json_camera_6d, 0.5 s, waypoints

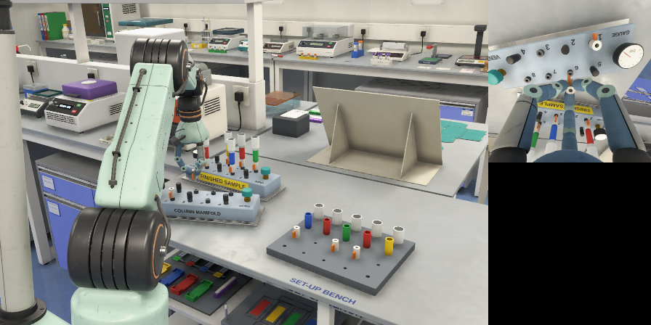R -140 21 1354, 3 93 37, -61 -28 75, 9, tips 0 -11 146, 11 7 146, -11 6 146. Base. Camera 635, -4 -93 -37
{"arm": {"position": [-0.140, 0.021, 1.354], "rotation": [-0.794, 0.248, -0.554, -0.606, -0.276, 0.746], "gripper": 0.009, "thumb": [0.000, -0.011, 0.146], "index": [0.011, 0.007, 0.146], "middle": [-0.011, 0.006, 0.146]}, "base": [0.000, 0.000, 0.000]}

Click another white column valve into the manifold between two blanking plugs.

{"arm": {"position": [-0.141, 0.024, 1.356], "rotation": [-0.792, 0.250, -0.558, -0.610, -0.274, 0.743], "gripper": 0.000, "thumb": [0.000, -0.002, 0.141], "index": [-0.001, 0.000, 0.139], "middle": [0.001, 0.000, 0.139]}, "base": [0.000, 0.000, 0.000]}
